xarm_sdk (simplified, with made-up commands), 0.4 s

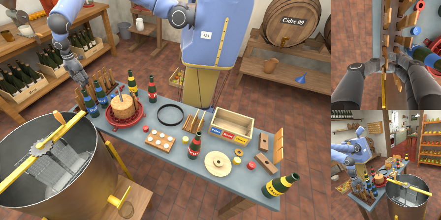R 506 -802 161, 1 3 -100, 27 96 3, 3, tips 0 -13 176, 15 13 178, -15 13 178. Base. Camera 1216 -144 824, -65 -10 -75, -17 99 1
arm.set_servo_cartesian([505.6, -802.0, 161.5, 178.2, 0.3, 164.4])
arm.set_gripper_position(18)
arm.move_thumb(0.0, -12.7, 176.3)
arm.move_index(15.2, 12.7, 177.8)
arm.move_middle(-15.2, 13.4, 177.8)
base.move(0.0, 0.0, 0.0)

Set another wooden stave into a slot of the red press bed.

arm.set_servo_cartesian([506.4, -795.8, 262.8, 178.6, 0.1, 183.3])
arm.set_gripper_position(0)
arm.move_thumb(0.0, -5.0, 172.8)
arm.move_index(15.2, 6.6, 175.3)
arm.move_middle(-15.2, 8.2, 175.8)
base.move(0.1, 0.0, 0.0)
